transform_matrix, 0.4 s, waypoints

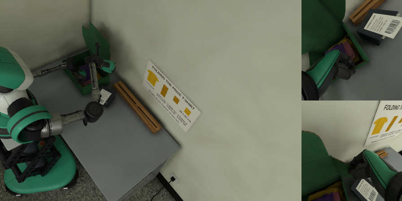R 632 6 270, 32 39 -86, 72 -69 -5, 0, tips 14 40 124, 21 52 125, 3 53 124, -13 54 122, -28 50 109. L 456 110 95, -31 0 -95, -95 0 31, 0, tips 15 -40 123, 21 -53 125, 4 -55 124, -13 -55 123, -27 -53 109. Base. Camera -49 -825 1534, 48 30 -82, 74 -64 19
right matrix: 0.614 0.724 0.316 0.632 0.610 -0.689 0.392 0.006 0.501 -0.048 -0.864 0.270; gripper: 0.000; thumb: 0.014 0.040 0.124; index: 0.021 0.052 0.125; middle: 0.003 0.053 0.124; ring: -0.013 0.054 0.122; little: -0.028 0.050 0.109
left matrix: -0.002 -0.950 -0.314 0.456 -1.000 0.002 0.002 0.110 -0.001 0.314 -0.950 0.095; gripper: 0.000; thumb: 0.015 -0.040 0.123; index: 0.021 -0.053 0.125; middle: 0.004 -0.055 0.124; ring: -0.013 -0.055 0.123; little: -0.027 -0.053 0.109
base: 0.000 0.000 0.000

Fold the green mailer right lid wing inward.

right matrix: 0.724 0.592 0.354 0.625 0.478 -0.800 0.363 0.015 0.498 -0.093 -0.862 0.270; thumb: 0.018 0.063 0.113; index: 0.020 0.040 0.120; middle: 0.004 0.048 0.122; ring: -0.012 0.048 0.119
left matrix: -0.001 -0.949 -0.315 0.455 -1.000 0.001 0.001 0.109 -0.001 0.315 -0.949 0.095; thumb: 0.018 -0.057 0.116; index: 0.020 -0.044 0.121; middle: 0.004 -0.052 0.123; ring: -0.013 -0.052 0.122; little: -0.027 -0.052 0.109
